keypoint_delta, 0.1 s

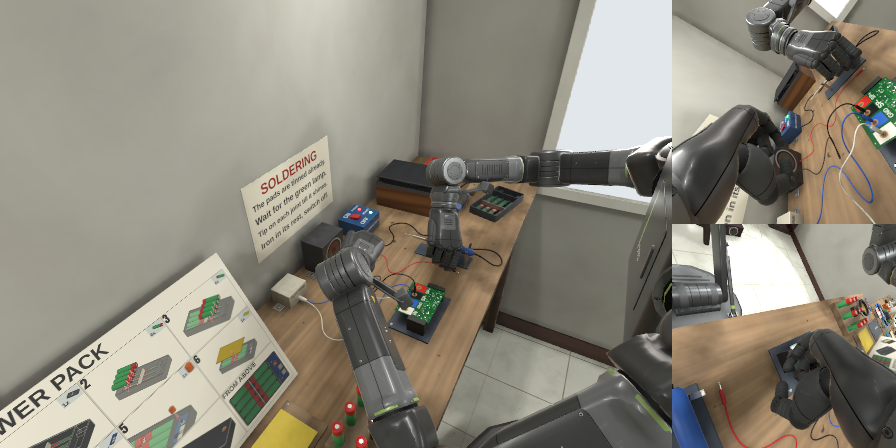R 219 619 713, -12 99 8, 0 9 -100, 6, tips 17 32 106, 18 62 108, 6 43 74, -10 40 66, -21 39 60. L 23 534 618, -13 86 49, -49 37 -79, 6, tips 17 -32 106, 18 -62 108, 6 -43 74, -10 -40 66, -22 -38 59. Base. Camera 1487, -4 56 83, 100 7 0

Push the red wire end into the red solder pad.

R489508516542500500543501500t500500500i500500500m500500500r500500500l500500500 L500500500502499503498502496t500500500i500500500m500500500r500500500l500500500
